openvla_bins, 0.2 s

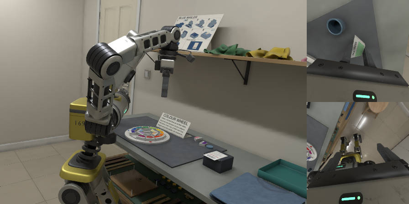R 42 -40 938, -9 97 20, -5 20 -98, 110. L -304 106 1945, -10 97 21, -12 -22 97, 32. Base. Camera 598, 9 -97 -20

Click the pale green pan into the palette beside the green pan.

128 128 128 128 128 128 255 151 127 111 122 195 142 0 128 128 128
